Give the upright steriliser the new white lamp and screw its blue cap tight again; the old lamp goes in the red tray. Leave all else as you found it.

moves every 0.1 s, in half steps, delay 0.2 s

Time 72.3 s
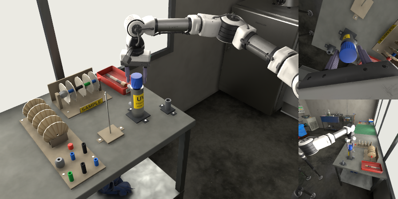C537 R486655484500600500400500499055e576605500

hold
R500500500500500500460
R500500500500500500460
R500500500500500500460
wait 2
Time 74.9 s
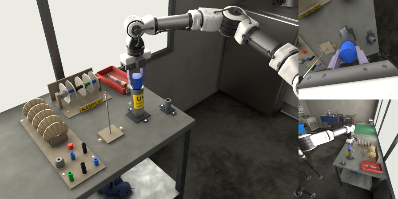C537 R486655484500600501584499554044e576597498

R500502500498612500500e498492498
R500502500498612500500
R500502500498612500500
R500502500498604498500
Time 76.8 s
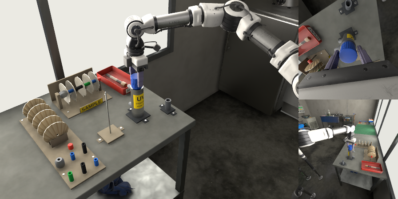C537 R486656484500600500551500414055e576592497

R500498500500388502500
R500500500500388502500
R500500500500388502500
R500500500502388502500
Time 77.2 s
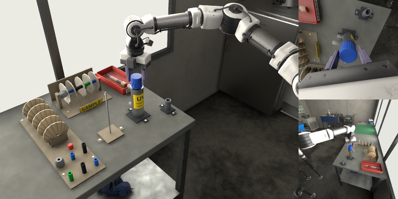C537 R486656484500600500595500468055e576595498

R500500500502388502500
R500500500500390502500
R500500500500390500500
R500502500500388500500
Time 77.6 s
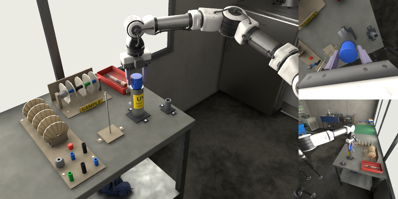C537 R486656484500600500592500538055e576598499

R500500500500388502500
R500500500500388502500
R500500500502388502500
R500500498500388502500
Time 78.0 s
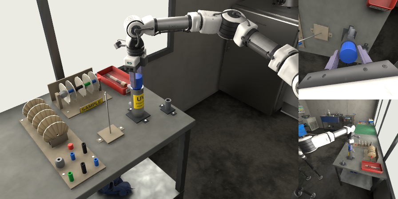C537 R486656484500600500526500597055e576601499

R500500500500390500500
R500500502500390500500
R500500500500388502500
R500500500500388502500
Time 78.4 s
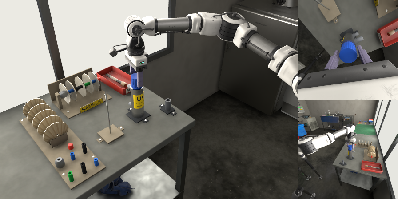C537 R486656484500600500447500585055e576603500

R500500500502388502500
R500500500502390502500
R500500500500396500500
R500500500500434500500
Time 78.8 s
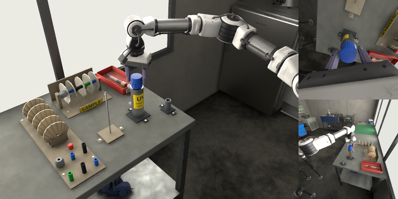C537 R486656484500600500402500519055e576605500

R500500500500476500500
R500500500500496500500
R500500500500500500460
R500500500500500500460
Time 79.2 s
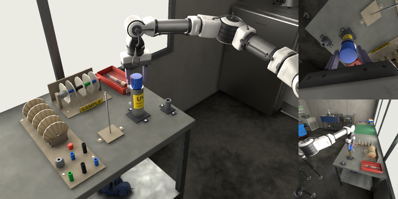C537 R486656484500600500405500470055e575606500

R500500500500500500460
hold
R500500500500502500460
R500500500500500500490
